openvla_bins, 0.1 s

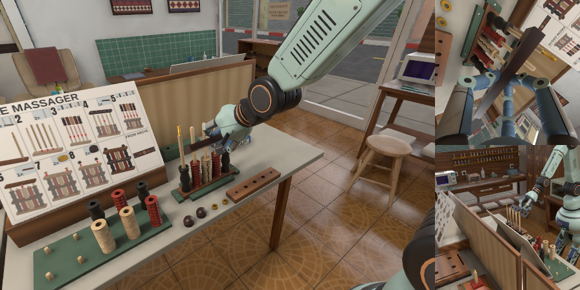R -5 -26 623, -44 26 86, -44 -90 5, 12, tips 0 -22 147, 8 7 143, -8 6 143. Base. Camera 1360, -2 -85 -53

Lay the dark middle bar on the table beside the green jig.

128 142 138 109 136 117 0 128 128 128 128 128 128 128 128 128 128 128 128
